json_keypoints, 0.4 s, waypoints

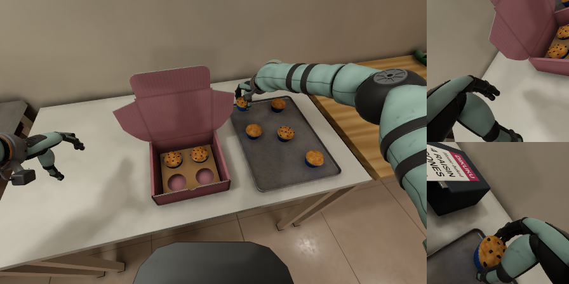R 665 -116 63, 0 0 -100, 91 42 0, 53, tips 13 7 105, 20 72 106, 5 73 105. L 338 345 175, 0 0 -100, -99 13 0, 70, tips 13 2 104, 18 -80 105, 4 -81 105. Base. Head 0 50. Camera 105 1 571, 59 0 -81, 0 -100 0
{"right": {"points": [664.3, -115.6, 182.7, 631.6, -131.1, 62.6, 697.6, -100.1, 62.8], "thumb": [13.1, 7.0, 104.7], "index": [20.2, 72.4, 105.6], "middle": [5.4, 72.7, 105.3]}, "left": {"points": [338.2, 345.0, 294.6, 293.1, 350.6, 174.7, 382.3, 339.0, 174.4], "thumb": [12.9, 2.0, 104.4], "index": [17.8, -80.3, 105.3], "middle": [3.9, -80.8, 105.2]}, "base": [0.0, 0.0, 0.000], "head": [-0.001, 0.873]}

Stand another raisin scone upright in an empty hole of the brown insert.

{"right": {"points": [604.4, -115.5, 242.7, 578.6, -127.9, 122.7, 630.6, -103.3, 122.8], "thumb": [13.1, 11.0, 104.7], "index": [20.2, 70.8, 105.3], "middle": [5.4, 69.3, 105.1]}, "left": {"points": [337.3, 344.5, 295.1, 292.2, 350.0, 175.2, 381.7, 338.5, 175.0], "thumb": [12.9, 2.1, 104.4], "index": [17.9, -80.3, 105.3], "middle": [3.9, -81.0, 105.2]}, "base": [0.3, 0.5, -0.001], "head": [0.004, 0.867]}
